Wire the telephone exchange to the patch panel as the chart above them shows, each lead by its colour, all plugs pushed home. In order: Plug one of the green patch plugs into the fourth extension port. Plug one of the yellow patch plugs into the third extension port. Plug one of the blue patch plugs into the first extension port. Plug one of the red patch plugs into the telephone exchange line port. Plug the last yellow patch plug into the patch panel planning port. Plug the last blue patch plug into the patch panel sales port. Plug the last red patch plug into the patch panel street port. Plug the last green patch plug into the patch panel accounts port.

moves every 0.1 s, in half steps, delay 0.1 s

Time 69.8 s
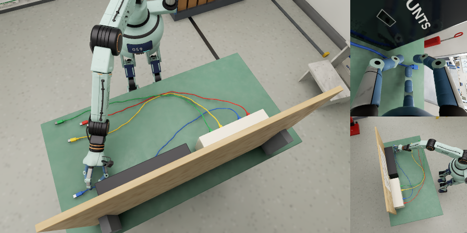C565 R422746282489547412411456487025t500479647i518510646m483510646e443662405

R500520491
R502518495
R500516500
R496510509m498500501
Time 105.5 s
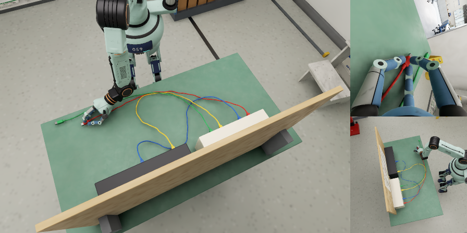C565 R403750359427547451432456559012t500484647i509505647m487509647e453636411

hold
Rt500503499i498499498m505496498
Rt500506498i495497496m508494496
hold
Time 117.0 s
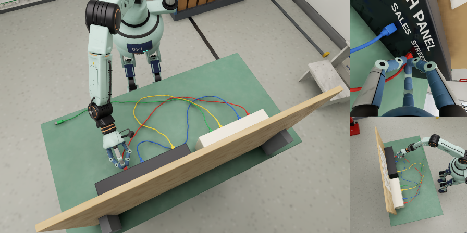C565 R455733301537547420431456442002t500488646i503501644m490505647e445641410

R505502493
R502502499
R499502503
hold
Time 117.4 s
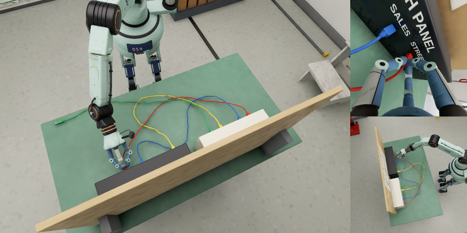C565 R456733300537547420431456442002t500488646i502502644m490506647e445641410

hold
Rt500504499m506495497
Rt500501500i499500500m502498499
Rt500499500i501501500m499501500
R500500500t500497500i503502500m497502500
Rt500495500i505503500m496503500
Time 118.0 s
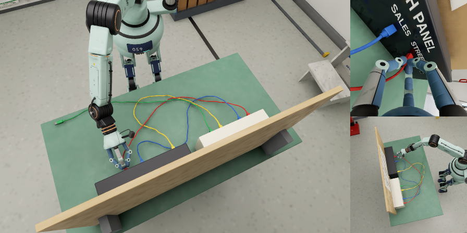C565 R456733301537547420431456442003t500487647i503502644m490506647e445641410

Rt500492499i510506501m493504499
Rt500496500i510506502
Ri508504502m497501500
R499498503i505502501
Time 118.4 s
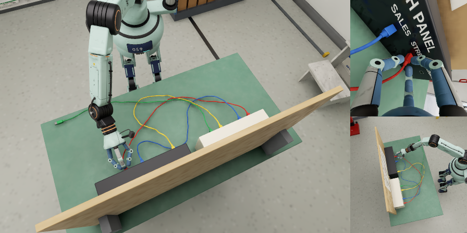C565 R456733301537547420431456442020t500480646i513508645m484510646e445641410

R495484512
R489468522500502500500t500499500i503502501m499500500
R477466534500508500500
R467474542500516500500
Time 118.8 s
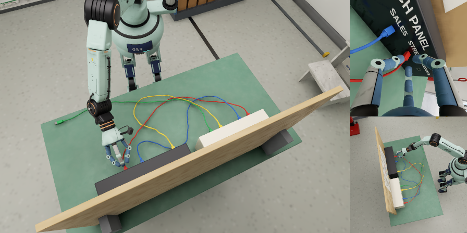C565 R454729304536547419430456444023t500480647i517510647m483510647e444636412

R458486544500526500500
R451498545500534500500
R450504544500536500500
R449506544501536502500
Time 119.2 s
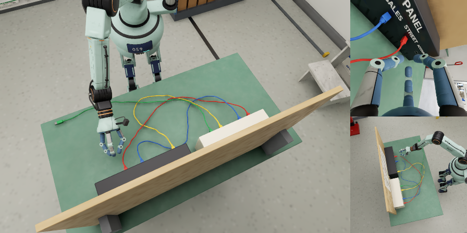C565 R444726314518547413420456459025t500480647i518510647m482510647e445627417

R449508544501536502500
R449506544500538500500
R450506546500538500500
R450506544501536502500
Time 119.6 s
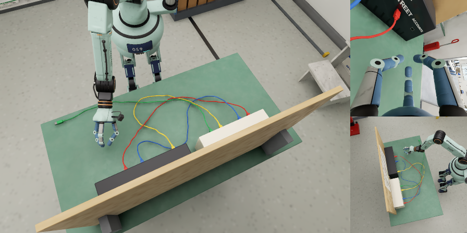C565 R432728325494547412412456482025t500480647i518510647m482510647e446622419

R450508544501538502500
R450508544498538501500
R449506544498538501500
R448506543500538500500
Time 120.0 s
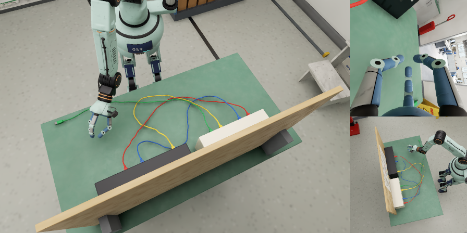C565 R420729335470547417411456507025t500480647i518510647m482510647e448620421

R450508542500538500500
R450508542501536502500
R450508542501536502500
R450508542500538500500
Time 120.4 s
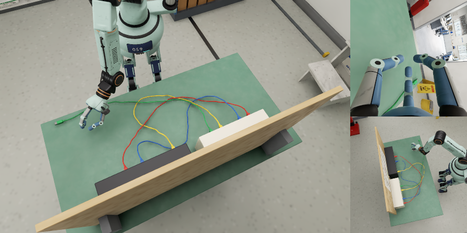C565 R409731346449547428416455531025t500480647i518510647m482510647e449620421

R450510542500538500500
R450510542500538500500
R450508539498536501500
R450510539499536503500
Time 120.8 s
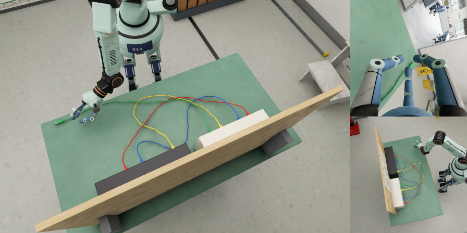C565 R397732356431547444427456553025t500480647i518510647m482510647e448621420

R452514534501534502500
R456518525500528500500
R461528516500520500500
R465534507500512500500
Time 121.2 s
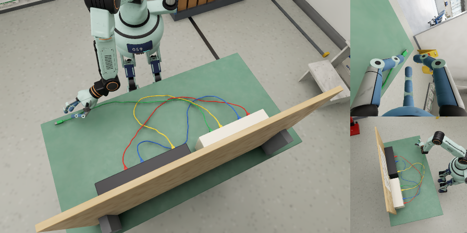C565 R387736363420547461441456568025t500480647i518510647m482510647e446624418

R475532499500506500500
R485524497500504500500
R492514497
hold
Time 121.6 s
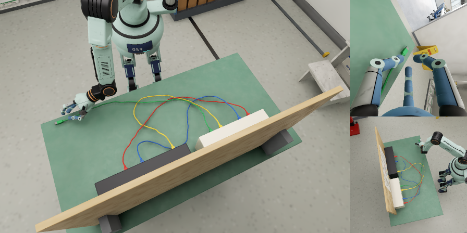C565 R382742364419547465445456570025t500480647i518510647m482510647e443631414

hold
hold
R490504494500498500500
R477510487
R471514483500498500500
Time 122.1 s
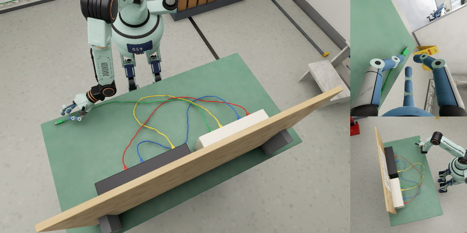C565 R381743363419547465444456570025t500480647i518510647m482510647e442632414

R469516484
R472516485500498500500
R477516487
R485518492499498498500
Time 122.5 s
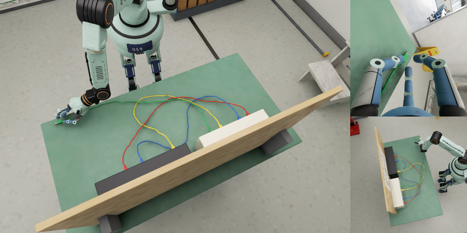C565 R374746360419546464443455569025t500480647i518510647m482510647e438636413

R490516494
R494514496
R494510496
R496506497
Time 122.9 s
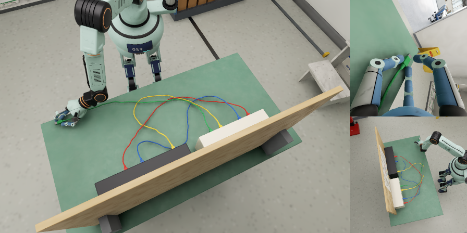C565 R372750359420547463443456569025t500480647i518510647m482510647e436640412

hold
Rt500499500
Rt500504500i495497500m503496500
hold
Rt500504500i495497499m503496500
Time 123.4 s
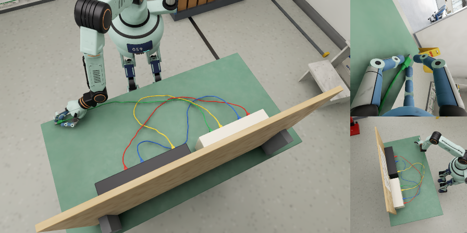C565 R371750358420547463443456569022t500481646i517510647m484511647e435640412

R500500500t500504500i495497499m504496500
Rt500499500i495497500m499499500
Rt500499500
Ri496497500
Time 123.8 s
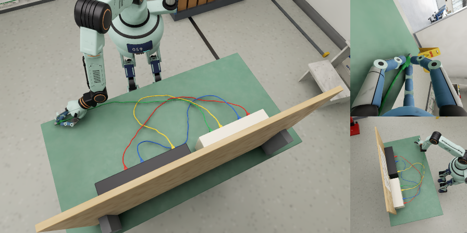C565 R371750358420547463443456569013t500484647i511506647m487509647e435640412

Ri495497500
Ri495497500
Rt500503499i497498498m504497498
Rt500504499i498499497m505496498
